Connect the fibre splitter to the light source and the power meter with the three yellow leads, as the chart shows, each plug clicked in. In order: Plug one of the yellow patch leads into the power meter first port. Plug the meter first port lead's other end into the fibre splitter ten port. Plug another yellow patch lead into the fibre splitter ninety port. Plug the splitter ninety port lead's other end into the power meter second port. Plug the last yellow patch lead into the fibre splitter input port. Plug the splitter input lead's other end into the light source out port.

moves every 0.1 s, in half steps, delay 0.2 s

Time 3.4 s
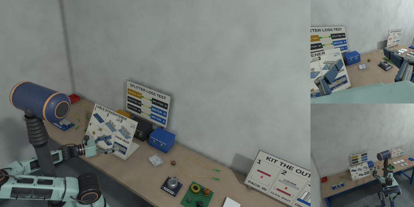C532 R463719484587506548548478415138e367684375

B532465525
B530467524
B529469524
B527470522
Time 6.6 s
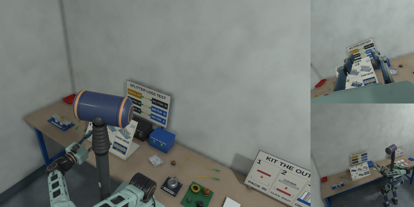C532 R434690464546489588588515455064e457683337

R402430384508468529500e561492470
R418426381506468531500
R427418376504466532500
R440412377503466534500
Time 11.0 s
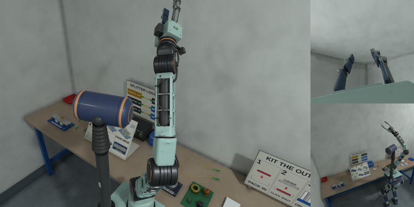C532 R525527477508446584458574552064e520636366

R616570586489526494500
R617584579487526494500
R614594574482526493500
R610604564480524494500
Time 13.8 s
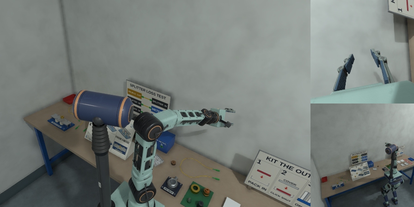C532 R629672497577535553494587451064e507625409

R522570475477510498500
R528600464465514499500
R532618455457516498500
R533630451451516497500
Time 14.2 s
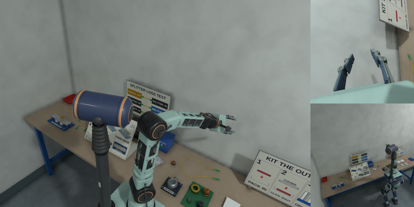C532 R634686492581543540491577437064e513626412

R530640454447514498500
R523642459447512500500
R514648467445510502500
R506654477448508504500
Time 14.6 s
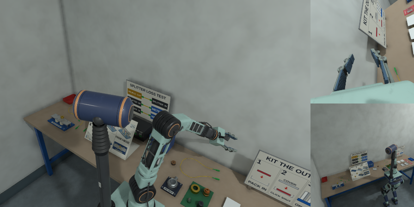C532 R640715482585552513484548414064e530630421

R492658491452506507500
R478656504459504510500
R465646519468504514500
R457626529478506514500
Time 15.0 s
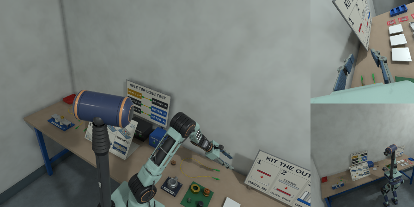C532 R639750479582556490479514403064e549644439

R457598531489508514500e535562554
R463574528496506513500
R477548517500504508500
R487530507501502504500
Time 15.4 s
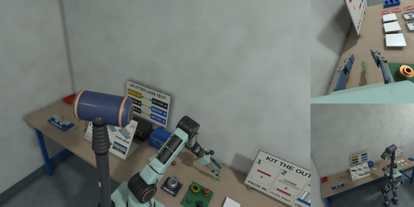C532 R631772486576562480474500404064e557658452

R494514503
R498504500500500502500
R500500500
hold
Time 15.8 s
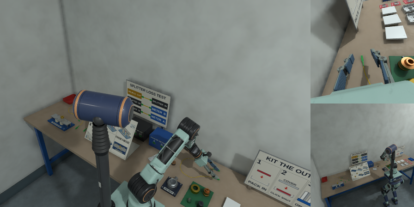C532 R629776486574563479472500404064e558660454

hold
R500500500500500500462
R504508501
R507518503
R505526505
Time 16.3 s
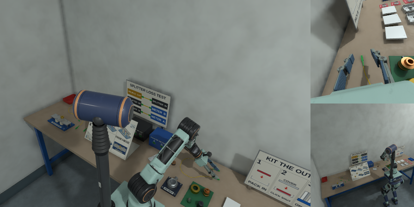C532 R629776486574564479472500404058e558661454

R501528506
R499526506502500500500
R499526506
R501526506
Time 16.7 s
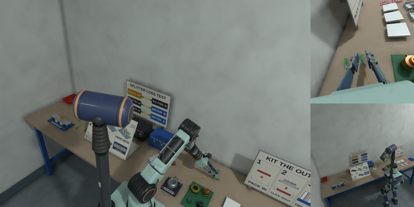C532 R630782487574564478472500404026e560665457

R503526504
R505522503
R506518501
R504512501
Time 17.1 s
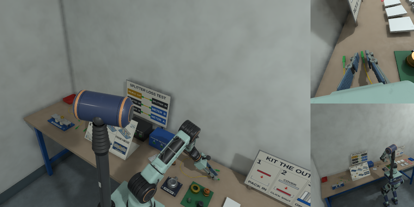C532 R630787489574564479472500404026e562669460

R502508500
hold
hold
R500504500500500502474
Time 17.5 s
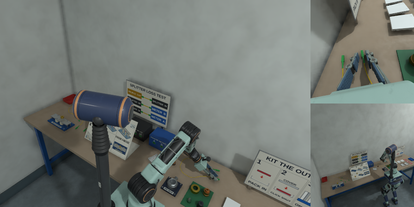C532 R631789489574563479472500404026e562671460

hold
hold
hold
hold
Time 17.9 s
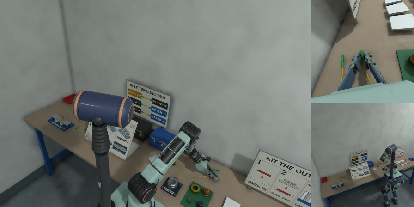C532 R631789489574564479472500404009e562671460

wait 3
R498488500
R496468503e495476483
R489434506500496500500e483452473
R478410512500492500500e467432468
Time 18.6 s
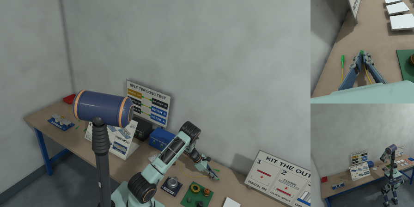C532 R631788489574564479472500404008e562668459

R456398523500488500500e453424466
R437404531498484500500
R420414540498478500500
R409426546500472500500
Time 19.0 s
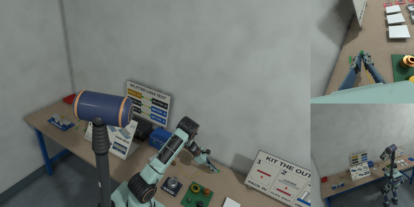C532 R623769492575564485480501402008e552652451

R399442548500470500500
R395456549498468500500
R388466554498466500500
R386474553500464500500e455474480
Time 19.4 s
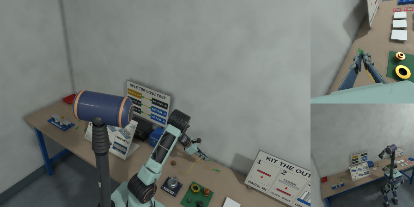C532 R603754502577564501501501400008e538641445

R383484549500462500500
R383494547500462502500
R383504547500462502500
R382510545500462500500
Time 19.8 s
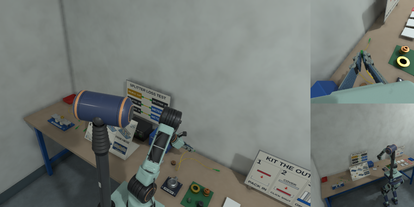C532 R578749513574564522529500404008e528636442

R384518543500462500500
R384528541500462502500
R385536536500462502500e497516535
R385540536500462500500e500524545
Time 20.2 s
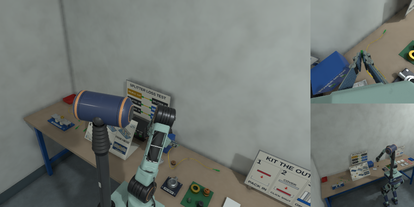C532 R552752522565564542554500416008e523636445

R389548536500466500500
R391556537500468500500
R405560537500470500500
R423562535500474502500
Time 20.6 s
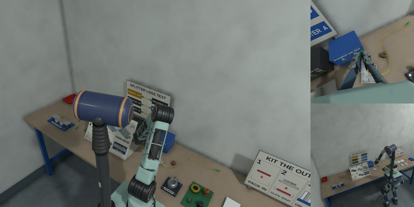C532 R527761530551564557575500433008e522643458

R449560532500482502500
R475552529500490502500
R494536522
R503522514500498500500
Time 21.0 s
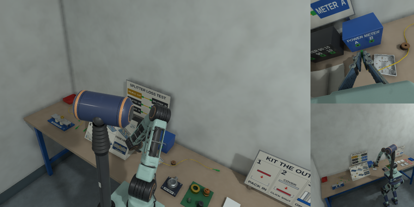C532 R512774537542564565584500446008e521654471

hold
R502502502
hold
hold
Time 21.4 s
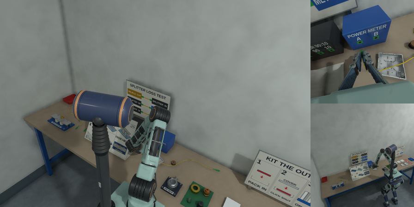C532 R512778540540564565585500448008e522657473

hold
hold
hold
hold
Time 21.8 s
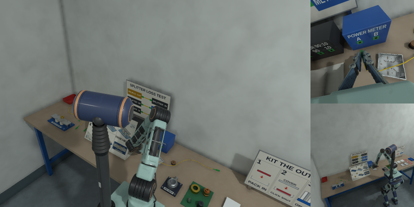C532 R512778540540564565585500447008e522657473

hold
hold
hold
R510500519
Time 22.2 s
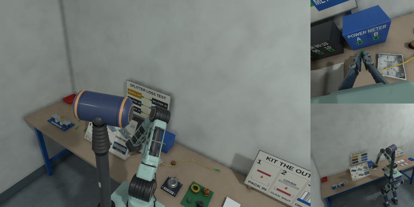C532 R512778540540564565585500447008e522657473

R521500535502498500500
R524502538e519510504
R521500533e517510503
R515500526e511506502
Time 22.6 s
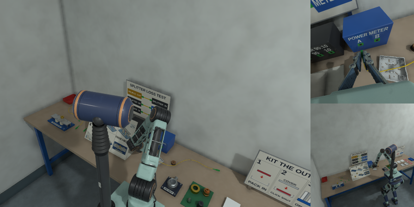C532 R515778545540563566585500448008e524658474

R511498516e506504501
R506498509
hold
hold
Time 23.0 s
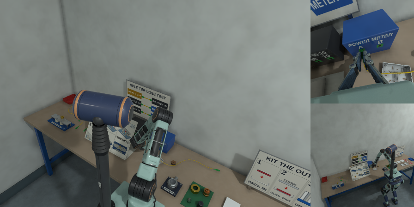C532 R518778549540564566586500448009e526659474

R506498511
R512498520
R515498526
R518498529
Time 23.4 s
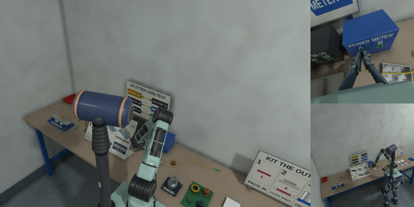C532 R518778550540564566586500448008e526659474

R517498527
hold
R506500511
R501498504
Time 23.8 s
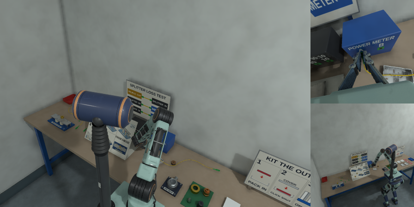C532 R519778551540565565585500448009e526659474

R498498500
R498498498
R497498496
hold
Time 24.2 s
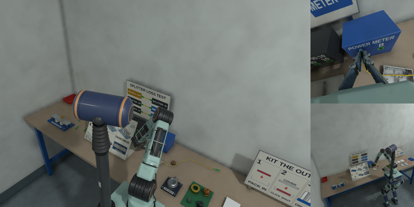C532 R519778551540564566585500448009e526659474

hold
R500500500
hold
hold
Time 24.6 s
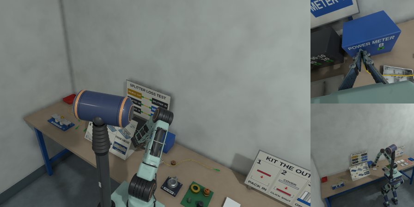C532 R519779551540563566586500448009e526660474

hold
R500500498500500500517
hold
hold
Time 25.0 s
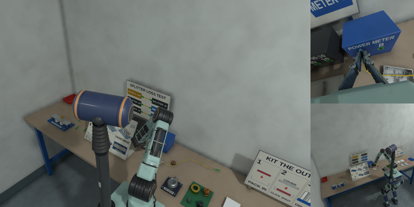C532 R519779551540563566586500448009e526659474

hold
hold
hold
hold
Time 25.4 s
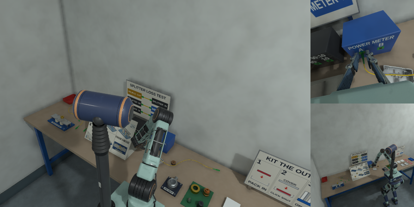C532 R519779551540563566586500448026e526659474

hold
R500500502
hold
hold
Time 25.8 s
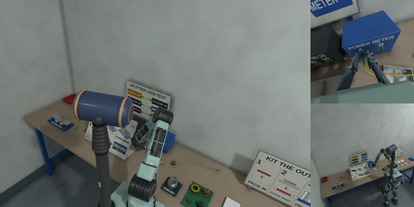C532 R519779551540563566586500448026e526659474

R497498496
R495496493500500498500
R495496493
hold
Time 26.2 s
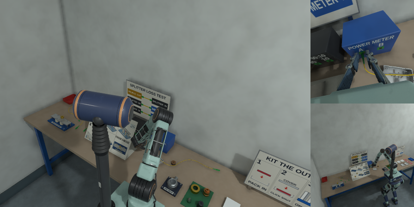C532 R519778550540563566585500448026e525659474

R500500500
R500500500500500500474
hold
hold
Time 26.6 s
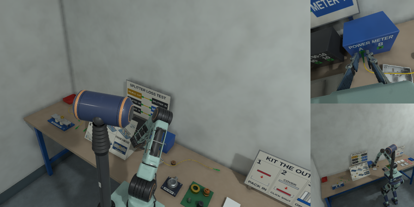C532 R519778550541563566585500448026e525659474

hold
hold
hold
hold
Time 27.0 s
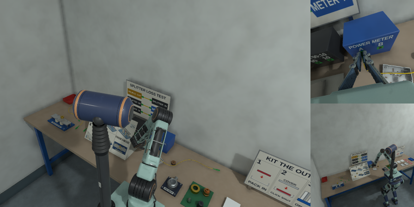C532 R519778550541563566585500448008e525659474

hold
R503500507
R509500513
R512500520
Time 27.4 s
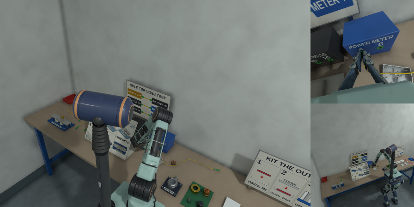C532 R519778550540563566585500448008e525659474

R515500524
R514500522
hold
R509502513
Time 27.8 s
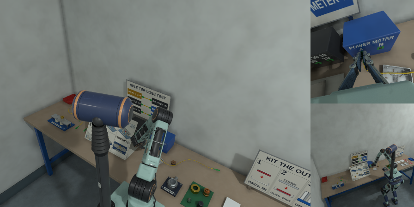C532 R519778551540565565586499448008e525658473

R503502506
R500502500
R500502498
R499502496
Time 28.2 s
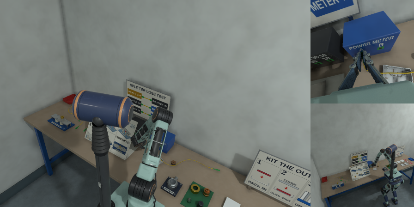C532 R519778551540564566586500448008e525659474

hold
hold
R498502498498502500518
hold
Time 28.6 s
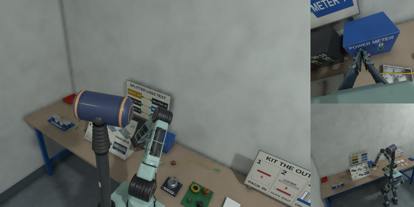C532 R519778550540563567586500448008e525659474

R500500498500500500500
hold
R500498500
hold
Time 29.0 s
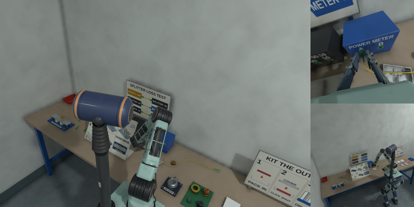C532 R519778550541563566585499448026e525659474

hold
hold
R499486496
R500466490
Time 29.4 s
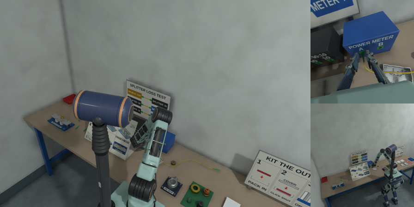C532 R518778550541563566585500448026e525659474

R507440474496504503500
R521420461493510505500
R545420447490520510500
R571434435484528513500e501432402
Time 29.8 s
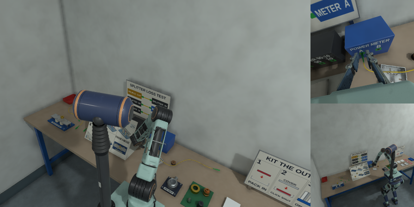C532 R520768546541565564584500446026e523647463

R591452436481532516500
R601466444479536518508
R607476453481540520500
R614484456482542524500
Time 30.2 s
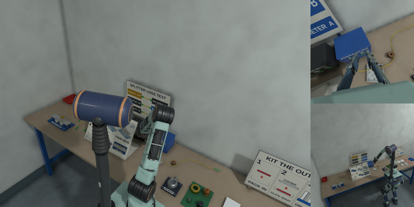C532 R536755533546575547571501430026e524636444

R616488459484540523500
R619492461486540525500e562514484
R617498463488540525500e571522490
R618502467490538524500
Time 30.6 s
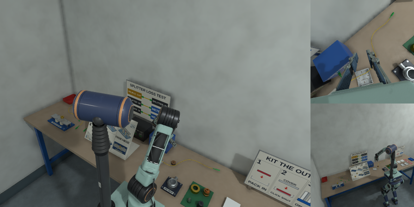C532 R561752524542588523547501412034e534636439

R621508471492538524500
R623512470494536522500
R623518472496534521500
R621524473498532521500
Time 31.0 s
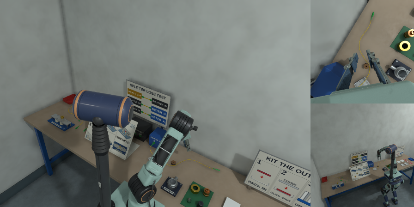C532 R587752517529596506519501402034e550644438

R621530475499532518500
R620536477501530516500
R614542478503528516500
R614550478503526514500
